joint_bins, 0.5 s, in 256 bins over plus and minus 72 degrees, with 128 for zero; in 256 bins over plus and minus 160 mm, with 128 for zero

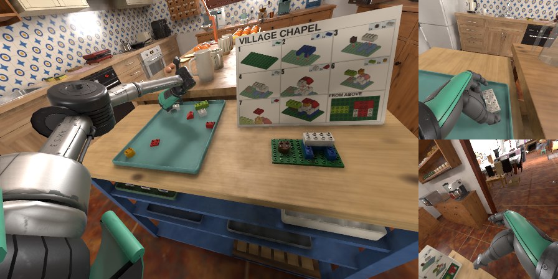R joints 43 108 32 120 -90 82 -65, 467 -318 423, 72 43 -54, 50 -86 -1, 96, tips 15 -12 123, 21 106 124, 4 106 125, -13 107 122, -28 104 102. L joints 125 57 -124 61 -125 86 -23, 617 662 45, 45 47 -76, 72 -70 -1, 52, tips 15 -1 124, 15 -92 125, 6 -44 74, -10 -40 66, -22 -39 59. Torso joints 110. Base. Head 38 25. Camera 213 57 346, 54 56 -63, 58 -79 -19

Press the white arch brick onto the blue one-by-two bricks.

128 128 128 128 128 128 128 255 128 128 128 128 128 128 128 128 128 128 128 128 128 128 128 124 127 128 125 129 125 130 67 128 114 128 128 143 128 128 128 127 128 128 127 128 128 127 128 128 128 128 128 128
